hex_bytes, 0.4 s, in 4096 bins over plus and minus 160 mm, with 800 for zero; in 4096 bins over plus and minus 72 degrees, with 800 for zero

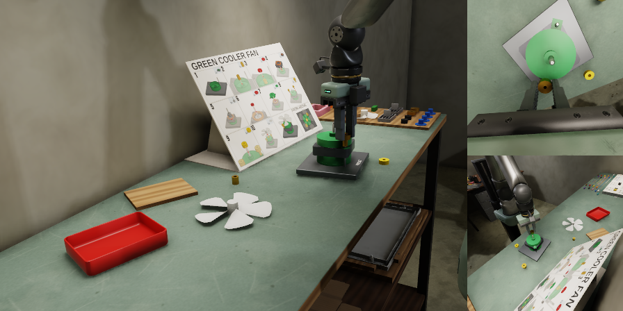R 235 307 998, 0 100 0, 82 0 58, 23. Base. Camera 404, -2 33 95, 100 7 0

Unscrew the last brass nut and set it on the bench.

8008008008048052BAFFF800800800
